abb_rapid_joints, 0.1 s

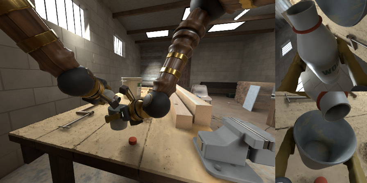R joints 121 21 20 123 -6 59 149, 540 -171 113, 88 20 -44, 22 -97 0, 86. L joints 123 -16 34 89 17 40 -142, 604 -127 193, 83 -43 -35, -13 46 -88, 54. Torso joints 356. Camera 169 -46 278, 86 -49 -16, -50 -87 1
T_ROB_R: MoveAbsJ [120.6,21.0,19.7,123.2,-5.6,59.4,149.1], vmax, fine, tool0;
T_ROB_R: g_MoveTo 85.9;
T_ROB_L: MoveAbsJ [122.8,-16.3,33.9,89.2,17.0,39.9,-141.7], vmax, fine, tool0;
T_ROB_L: g_MoveTo 53.6;
Set_torso [355.6];

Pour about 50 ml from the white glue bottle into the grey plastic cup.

T_ROB_R: MoveAbsJ [120.7,21.0,19.7,123.3,-5.6,59.4,149.1], vmax, fine, tool0;
T_ROB_R: g_MoveTo 83.4;
T_ROB_L: MoveAbsJ [122.9,-16.2,34.4,89.1,17.7,40.1,-144.3], vmax, fine, tool0;
T_ROB_L: g_MoveTo 50.4;
